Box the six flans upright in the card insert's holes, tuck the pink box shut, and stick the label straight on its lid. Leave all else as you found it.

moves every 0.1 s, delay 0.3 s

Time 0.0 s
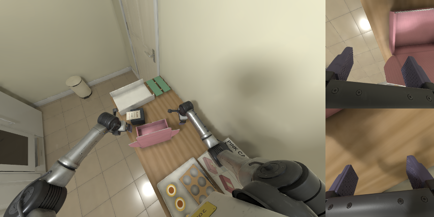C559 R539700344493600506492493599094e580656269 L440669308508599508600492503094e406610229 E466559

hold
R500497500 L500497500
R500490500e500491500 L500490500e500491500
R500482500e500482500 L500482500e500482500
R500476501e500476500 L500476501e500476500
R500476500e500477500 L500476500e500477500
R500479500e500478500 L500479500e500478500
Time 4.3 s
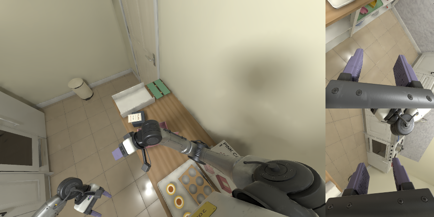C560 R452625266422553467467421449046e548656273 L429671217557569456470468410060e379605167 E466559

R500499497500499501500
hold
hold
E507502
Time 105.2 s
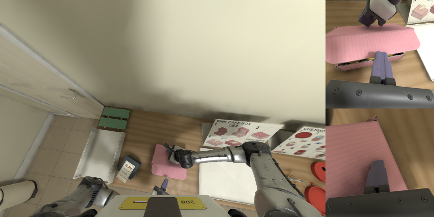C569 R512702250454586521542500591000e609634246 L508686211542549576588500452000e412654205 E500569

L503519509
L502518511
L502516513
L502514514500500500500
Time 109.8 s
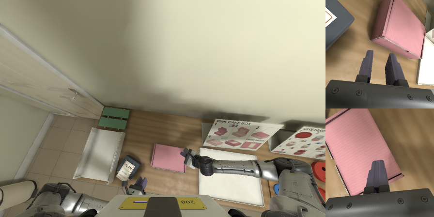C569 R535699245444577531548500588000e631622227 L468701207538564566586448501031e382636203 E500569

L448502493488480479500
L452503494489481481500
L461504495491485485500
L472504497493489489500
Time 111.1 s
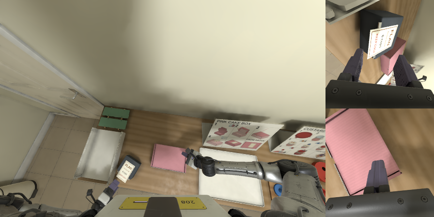C569 R536698245444577531549500587000e632621227 L429702202538564566532423556060e362613200 E500569

L507513513
L506511511
L504507507
L502503503
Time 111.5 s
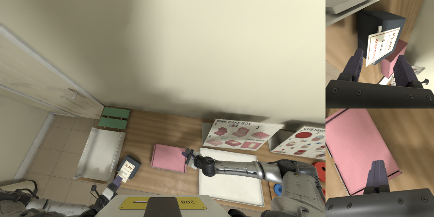C569 R536698245444577532549500587000e632621227 L432706207538564566532423556060e365617203 E500569

hold
L499500500500500500460
L500500500500500500460
L500500499500500500460
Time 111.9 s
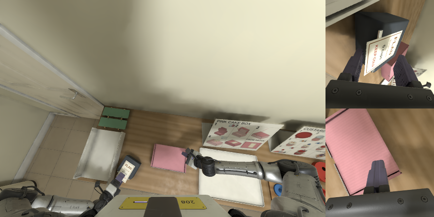C569 R536698245444577531549500587000e632621227 L433710210538564566532423556060e366620204 E500569

hold
hold
L500500500500500500460
L501500502500500500460
hold
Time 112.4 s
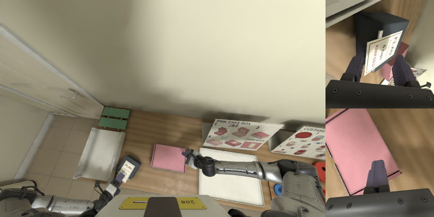C569 R536698245444577531549500587000e632621227 L433710210538564566532423556050e366620204 E500569

hold
hold
hold
hold
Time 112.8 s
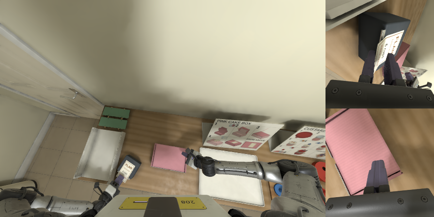C569 R536698245444577531549500587000e632621227 L433709209538565566533424556016e366619204 E500569

L500498499
L500489501
L501480502
L501475503
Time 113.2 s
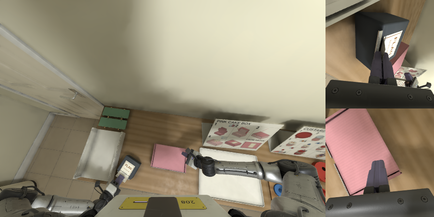C569 R536698245444577532549500587000e632621227 L433710210538564566532424556000e366620204 E500569

L502474504
L503474504
L504473505
L509473506501499500500
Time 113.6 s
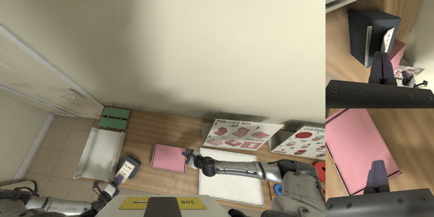C569 R536698245444577531549500587000e632621227 L434703211538565566533424556000e363615204 E500569

L517474509501498499500
L532482512500496499500e508514504
L543490515500494500500e519531504
L551496516500493500500e527542503
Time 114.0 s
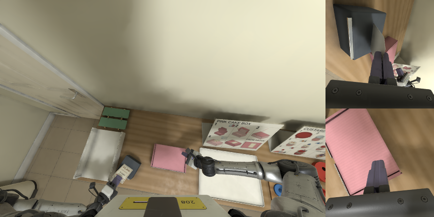C569 R536698245444577531549500587000e632621227 L436692213538565566532424556000e360609204 E500569

L552498515500493500500e532544501
L552499515500494500500e537544501
L552498516500493500500e541542500
L551498516500493500500e544541500
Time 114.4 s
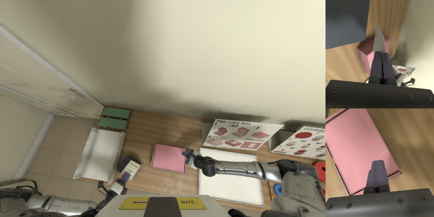C569 R536698245444577532549500587000e632621227 L452687218533564569528424558000e366619205 E500569

L552498516500493500500e548538500
L552499516500493500500e551536501
L552498515500493500500e553532501
L551498515500493500500
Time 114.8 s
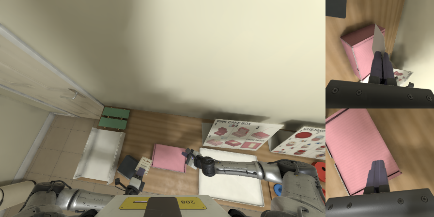C569 R536698245444577531549500587000e632621227 L473686225526565572522424561000e383637205 E500569

L551498515500493500500
L549500515500494500500
L545502514500495500500e550514503
L530509510500496500500e535508504
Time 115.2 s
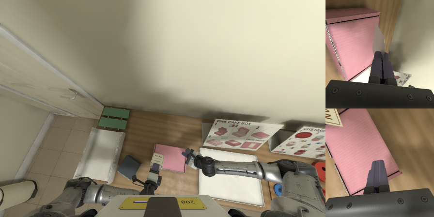C569 R536698245444577531549500587000e632621227 L494685231519565574516424562000e404651205 E500569

L516515505
L504512501
L501505500
L500500500500500499500
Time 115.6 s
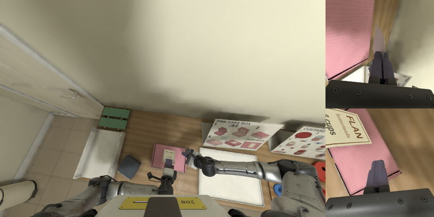C569 R537698245444577532549500587000e632621227 L512687237513564575511424563000e425657206 E500569

hold
hold
L500506501
L500513502
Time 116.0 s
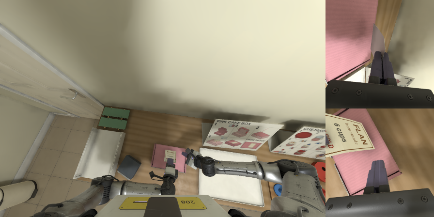C569 R536698245444577531549500587000e632621226 L513690237512564575511424564000e426657206 E500569

L500516500
L499516496
L499516491
R498501500 L498516489
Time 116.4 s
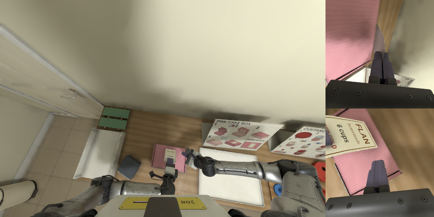C569 R536698245444577531549500587000e632621227 L513692237513564575510423564000e426657206 E500569

R489504502 L498516490
R478507505 L498517491
R466511508 L498517492
R459514510 L499517493e504501499
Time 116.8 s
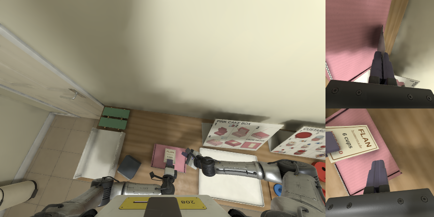C569 R536699245444577531549500587000e632621227 L513699235513564576510423563000e426657204 E500569

R458515510 L499516495e504501501
R464514509 L499514497e504501501
R475515505 L500509498
R485515503
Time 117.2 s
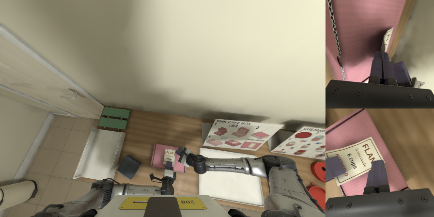C569 R524703248444577531549500587000e622630232 L512706231513564576510423563000e427657202 E500569

R494513501
R499509500 L500500500500500500514
R500505499
hold
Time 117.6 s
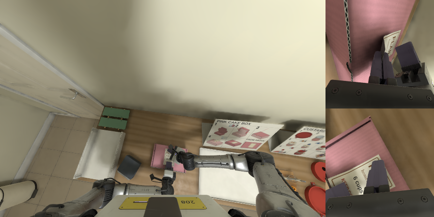C569 R512709250444577531549500587000e612638235 L512710230513564576510423563000e428658202 E500569

hold
hold
hold
L500499498
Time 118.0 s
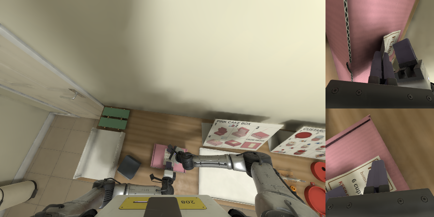C569 R512711251444576532549500587000e611638234 L512710231512564576510423563005e428658202 E500569

L499498492
L498497486
L496497483
L496497482
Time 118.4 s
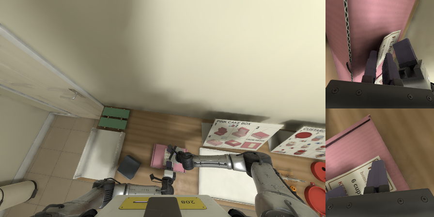C569 R512711251444577532549499587000e611638234 L512710230513564576510423563014e428658202 E500569

L497497481
L498497482
L497497483
L497497485
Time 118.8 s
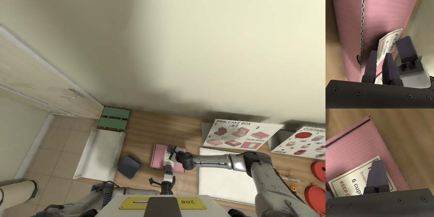C569 R512711251444577532549499587000e611638235 L511709224513564576510423563014e427657199 E500569

L498498491
hold
hold
hold
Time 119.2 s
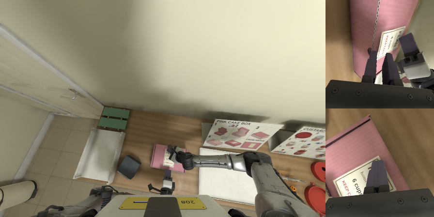C569 R512711251444577532549499587000e611638235 L510708217513564576510423563014e426657194 E500569

R499497494 L497493490
R498491488 L493486481500502501500e492498494
R496492477 L485481478501506504500
R496499473 L477481485502510507540
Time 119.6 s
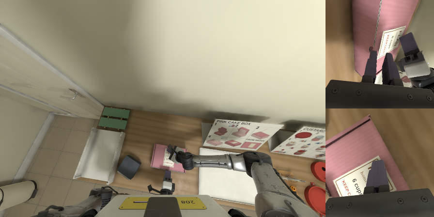C569 R512711250444577532549499587000e611638235 L510707216513564576510423563014e426656194 E500569

R496507479 L471483490503513509540
R497510488 L470485494503515509540
R499502493 L470486499503515509540
R499493489 L470487498503515509540e466488514
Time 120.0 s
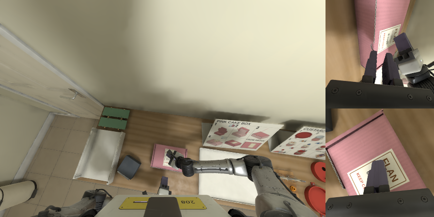C569 R511709241444577531549500587000e611640230 L503700208516564575522424561014e419655192 E500569

R497493480 L470487497503515509540e467487515
R495499475 L471487498503514509539e468485514
R496507480 L472487497503514509500
R499512489 L474488497503513508500
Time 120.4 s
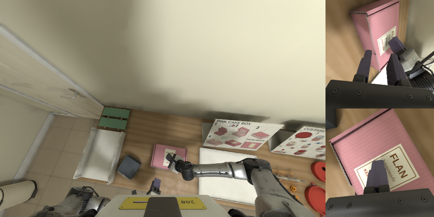C569 R510709237444577532549499587000e611641227 L490694207524564573544426550036e404650196 E500569

R500509498 L479491499503510506500
L485494499502507505500
L493497499
hold
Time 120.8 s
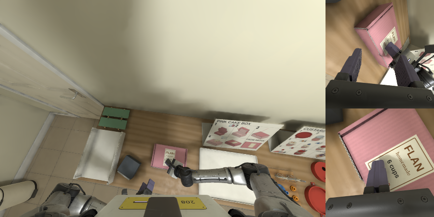C569 R509711230444576532549499587000e609643222 L479689206530564571561430537069e392644201 E500569

L500500499
hold
hold
hold
R502490499
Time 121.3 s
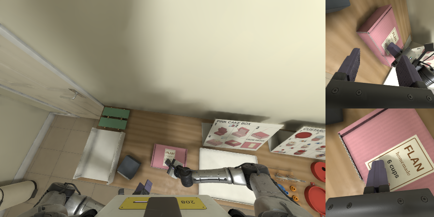C569 R509711230444577532549499587000e609643222 L476687206531564570565432534070e388641202 E500569

R507476498500501501540
R522467495501503502540
R538468491501504503540
R549473487502505503540
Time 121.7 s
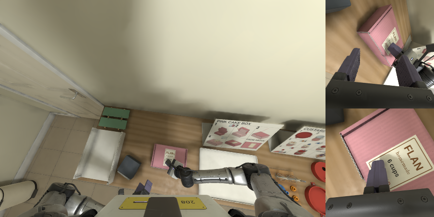C569 R509709230444577532549500587000e610643222 L476687205531564570565432534070e388641202 E500569

R553478487503505504540
R554481486503506504540
R555481487503506504540
R553481487503505504540
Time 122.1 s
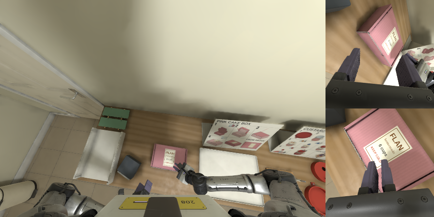C569 R525696226443574537554500584015e624633216 L476687205531564570565432534070e388641202 E500569

R550483488502505504533
R541486490502504503500
R529490493502503502500
R515495496
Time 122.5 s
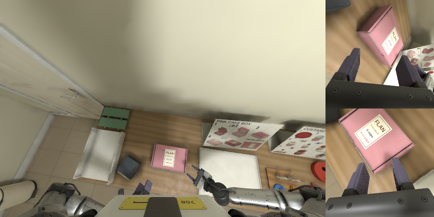C569 R547689221442569544560500580051e640614205 L476687205531564570565432534070e388641202 E500569

hold
hold
hold
hold
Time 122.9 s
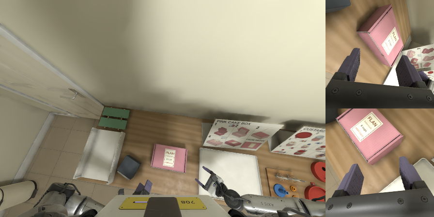C569 R557685218442567547563500578070e646602202 L476687205531564570565432534070e388641202 E500569

hold
hold
hold
hold
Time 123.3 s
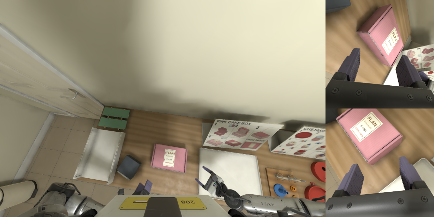C569 R557685218442567547563500578070e646602202 L476687205531564570565432534070e388641202 E500569

hold
hold
hold
hold
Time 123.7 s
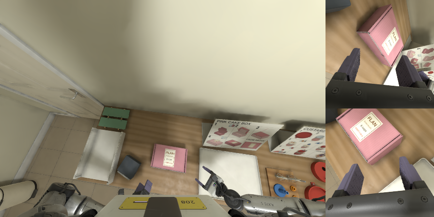C569 R557685218442567547563500578070e646602202 L476687205531564570565432534070e388641202 E500569

done
